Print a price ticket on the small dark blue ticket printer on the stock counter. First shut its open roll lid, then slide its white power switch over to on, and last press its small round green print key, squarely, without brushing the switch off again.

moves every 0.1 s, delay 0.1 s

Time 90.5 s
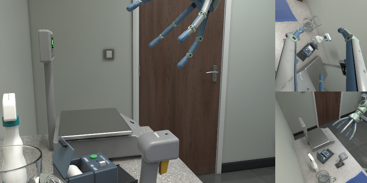C511 R512494416425560474456482588182t500400692i595469692m559581692r441581692l405469692e609411430

hold
Rt500511505i495502503m497495503r503495503l505502503
Rt500553514i474508510m484478510r516478510l526508510
Rt500598508i444518514m465452514r535452514l556518514
Rt500624483i434522510m457441509r543441509l566522510
Rt500608459i442519502m464451502r536451502l558519502
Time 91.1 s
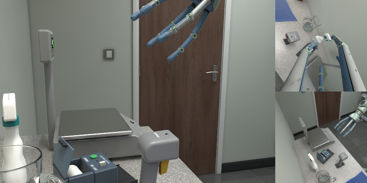C511 R512494416425560474456482588049t500506700i543486706m526535706r474535706l457486706e609411430

Rt500561466i468510498m481474498r519474498l532510498
Rt500514490i488504498m494492499r506492499l512504498
Rt500496503m499499499r501499499
Rt500479514i495502487m497496487r503496487l505502487
Rt500461519i496501463m497496463r503496463l504501463
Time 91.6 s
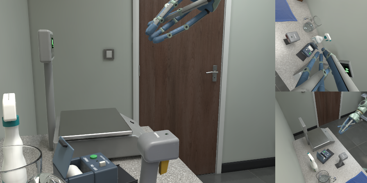C511 R512494416425560474456482588036t500555675i508497701m505507701r495507701l492497701e609411430

Rt500450517i503499439m502502439r498502439l497499439
Rt500464509i509497445m505506445r495506445l491497445
Rt500471510i509497469m502503469r498503469l491497469
Rt500474513i502499492m499499481r501499481l498499492
Rt500490501i501500497m501501495r499501495l499500497
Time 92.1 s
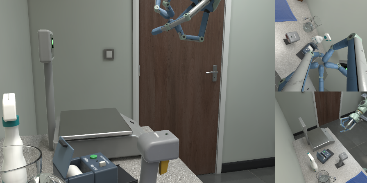C511 R512494416425560474456482588013t500509691i514495635m509512637r491512637l486495635e609411430

Rt500495498
R496503499497503499500t500493502
R489508497494507498500
R481513494489511497500
R476517494485516496500
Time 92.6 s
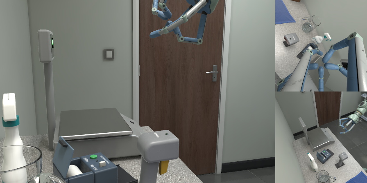C511 R507497414424560475463492593009t500500692i515495633m509513633r491513633l485495633e605414431

R474520493482519496500
R473521493482520495500
R472522493481521495500
R472524493481521495500
R478522493484518495500
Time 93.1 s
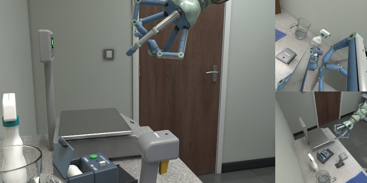C511 R493509411422560481498527596009t500500692i515495633m509513633r491513633l485495633e594428432

R485516496489513496500
R489512498493510497500
R490509497493509499500
R489509497493509499500e488507497
R487513496491511498500e482507496
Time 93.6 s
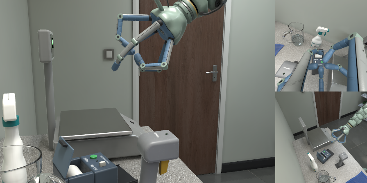C511 R486515409423562485517542589009t500500692i515495633m509513633r491513633l485495633e588435430

R481520495487516498500
R473527493481522497500
R468528490477525496500
R468531490478524495500
R474529492480522495500
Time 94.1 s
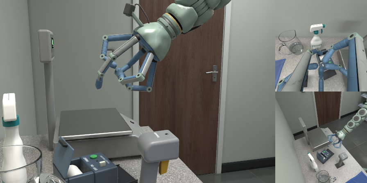C511 R475529406424565491546562564009t500500692i515495633m509513633r491513633l485495633e571441426

R477527495481522495500
R478529494480522495500
R478529495481522495500
R481527497482521496500
R484525500485518497500e465509482
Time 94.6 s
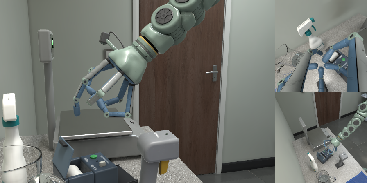C511 R464543403428569495567571521009t500500692i515495633m509513633r491513633l485495633e552447415

R487522499489513497500e466506485
R488515500494508498500e473503488
R495507500497504499500e486501495
R498501501
hold
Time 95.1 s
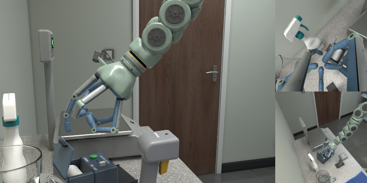C511 R460550402429571495571571504009t500500692i515495633m509513633r491513633l485495633e541448411

hold
R496502498506495500500
R493505497511490501500
R492507495513488501500
R494509496513488501500
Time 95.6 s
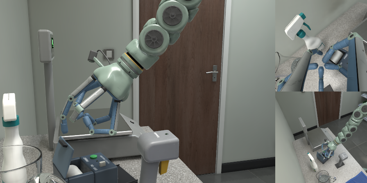C511 R457551401429570496568570521009t500500692i515495633m509513633r491513633l485495633e538449408

R496512497512489501500
R497517498510491501500
R501522500507493501500
R507525504505496501500
R514521508502500500500
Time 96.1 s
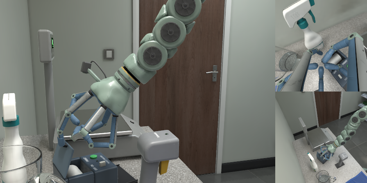C511 R457561401429570497563566541009t500500692i515495633m509513633r491513633l485495633e534457406

R518515511498503498500
R520514512496505497500
R519517512495506496500
R514519508495506496500
R510519506496505497500
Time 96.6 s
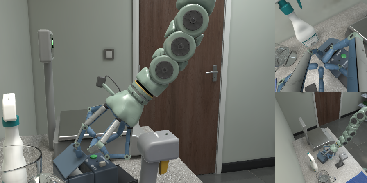C511 R466570407432573498569565532009t500500692i515495633m509513633r491513633l485495633e537462410

R507515504498503498500
R504511503
R501508501
R500509500
R500510500
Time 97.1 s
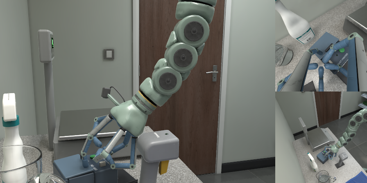C511 R468575408433574498570565529009t500500691i515495633m509513633r491513633l485495633e535466410

R501512500
R500511500
hold
Rt500503500
Rt500504500
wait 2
R500499500t500505501
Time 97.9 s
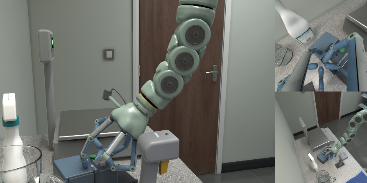C511 R469576408432573498570565529010t500498691i515495633m509513633r491513633l485495633e535468410

R503491500
R512489500499502498500t500505499
R522492500497503498500t500499499
R522498501496503499500t500497499
R519503504497503499500t500497500
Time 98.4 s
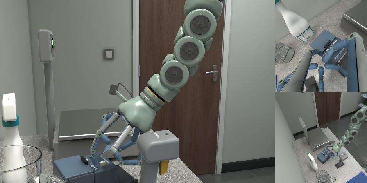C511 R476573408434575499573564524009t500501691i515495633m509513633r491513633l485495633e543464415

R513507506
R506509507
R500507509
R496502510
R494499510
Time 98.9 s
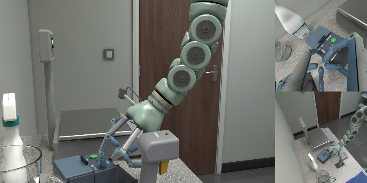C511 R479576412435576498573564523009t500500691i515495633m509513633r491513633l485495633e544466418

R494499509
R496500506
hold
hold
hold
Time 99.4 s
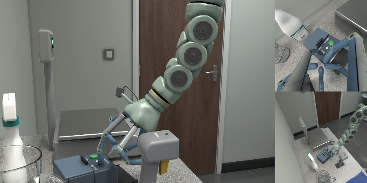C511 R477576414435576498573564523009t500500691i515495633m509513633r491513633l485495633e542466418

R500490500
R500482500501501500500
R494483508502501500500
R489491517502502500500
R485497525503502500500
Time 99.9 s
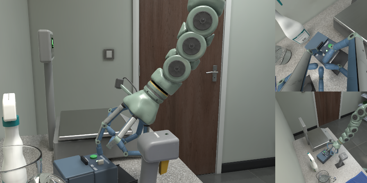C511 R475570418434575501574564523009t500500691i515495633m509513633r491513633l485495633e543461419

R485501526503502500500
R490508518
R493513510501501500500
R496513505501501500500
R499511501
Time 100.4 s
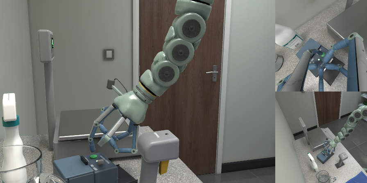C511 R470574427434575505574563523009t500500691i515495633m509513633r491513633l485495633e537464419

R501510499
R501509499
hold
R500503499t500501500
hold
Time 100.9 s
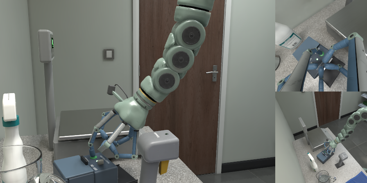C511 R470576427434575505574563523010t500498692i515495633m509513633r491513633l485495633e536467418

Rt500502500
Rt500503500
R499497500
R499486499
R501475500t500503499
R504468499t500500499
R509464500500500501500t500499500
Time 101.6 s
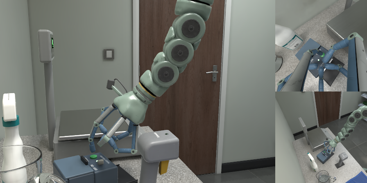C511 R471570426435575505574563523010t500502691i515495633m509513633r491513633l485495633e540459420

R516461500501500504500e535472517
R519463498500500505500e542479518
R518469499500499504500e538484516
R510479498500499503500e525489510
R506491500e511495506
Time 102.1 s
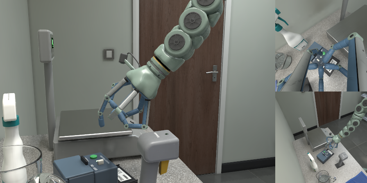C511 R478552426430571506571567524009t500500692i515495633m509513633r491513633l485495633e557448427

Re502499503
R500499500
hold
hold
hold
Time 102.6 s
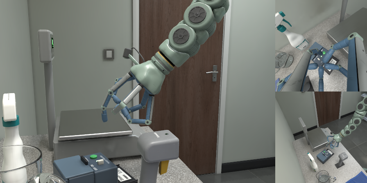C511 R479551426430571506570567524009t500500692i515495633m509513633r491513633l485495633e557448427

hold
hold
hold
hold
hold
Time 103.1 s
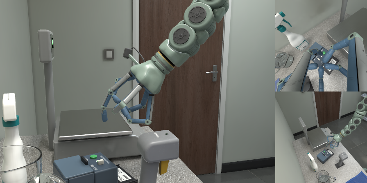C511 R479551426430571506570567524009t500500692i515495633m509513633r491513633l485495633e557448427

hold
hold
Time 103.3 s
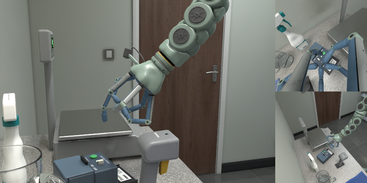C511 R479551426430571506570567524009t500500692i515495633m509513633r491513633l485495633e557448427

hold
hold
hold
hold
hold
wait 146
done
